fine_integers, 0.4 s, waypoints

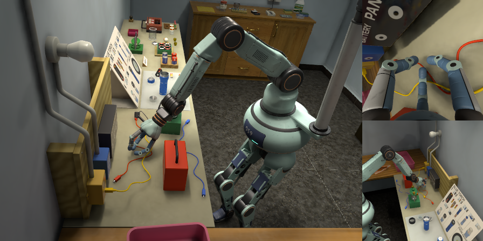R 643 -87 39, 69 3 -72, -72 -3 -69, 21, tips 0 -18 147, 16 9 147, -16 9 147. Base. Camera 971 785 874, -43 -69 -59, -88 46 10
64325,-8661,3911,-18103,17295,-6874,2067,0,-1847,14654,1589,936,14651,-1561,914,14677,0,0,0

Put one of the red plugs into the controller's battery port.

70462,555,4626,-18586,16000,-6636,2705,0,-2146,14654,1889,1036,14651,-1861,1114,14677,-4,-1,0
